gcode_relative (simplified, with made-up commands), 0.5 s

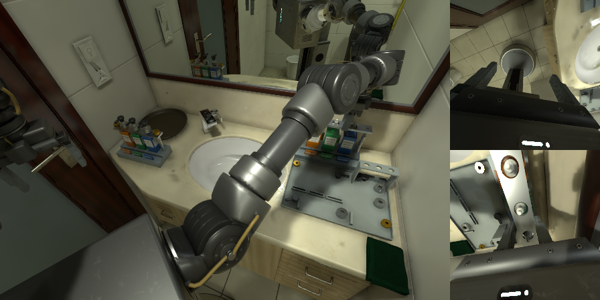R 199 -880 170, 0 0 -100, 57 -82 0, 37. L 386 -23 343, 0 0 -100, 0 -100 0, 110. Base. Camera -101 -212 690, 62 -33 -71, -54 -84 -9

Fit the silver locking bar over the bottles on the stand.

T1 G91 G1 X0.0 Y0.3 Z-10.7 A0.0 B0.0 C0.0 S29.4
